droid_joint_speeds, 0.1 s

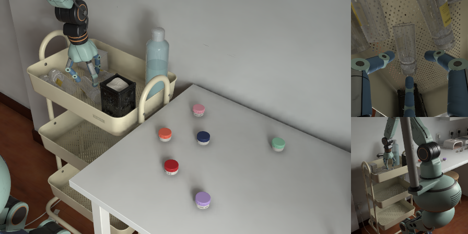R joints -1 25 115 -11 22 66, 449 -9 44, 15 -6 -99, 55 -82 13, 62, tips 0 -39 147, 34 19 147, -34 19 147. Torso joints 195. Base. Camera -433 -831 821, 69 37 -62, 52 -85 6

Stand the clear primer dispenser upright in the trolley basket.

[0.14, -0.02, -0.04, 0.32, 0.13, 1.02, 0.57, 0.000, 0.000, 0.000, 0.000, 0.000, 0.000, 0.000, 0.000, 0.000, 0.000, 0.000, 0.000, 0.00]
